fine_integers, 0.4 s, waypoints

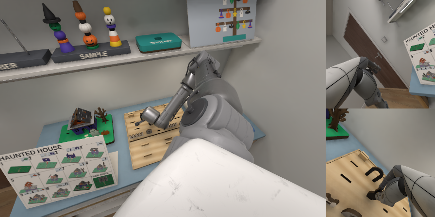R 449 -477 876, -7 -17 -98, 77 -63 5, 0, tips 17 43 134, 19 58 135, 7 47 77, -11 44 68. L 521 353 1042, 46 0 -89, -89 1 -46, 104, tips 9 10 133, 25 -112 135, 6 -113 135, -11 -113 131. Base. Head -58 47. Camera 96 -69 1569, 36 -58 -73, -85 -53 0
44933,-47701,87633,27273,12819,-2058,0,1727,4254,13365,1911,5807,13508,706,4713,7669,-1065,4355,6813,52074,35347,104201,-19468,19564,-4778,10370,877,991,13309,2487,-11242,13486,648,-11259,13530,-1134,-11315,13132,0,0,0,-10138,8207

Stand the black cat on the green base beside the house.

48096,-44360,93139,27283,13011,-2012,0,2127,7254,11965,2381,2893,11992,707,4717,7253,-1067,4478,6323,52012,35393,104221,-19461,19558,-4783,10370,877,990,13310,2487,-11242,13486,648,-11258,13530,-1134,-11315,13132,3,-1,1,-10133,8207
